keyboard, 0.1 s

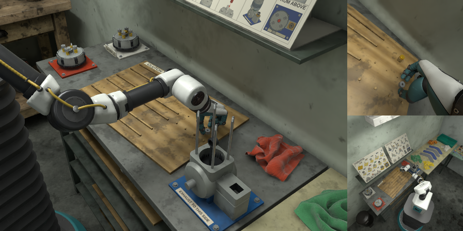R 109 726 872, 0 100 1, 73 0 68, 26, tips 15 26 124, 24 67 126, 6 67 125, -10 40 66, -22 39 59. Base. Camera 759, 0 61 79, 100 0 0

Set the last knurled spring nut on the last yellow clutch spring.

> f2 x1
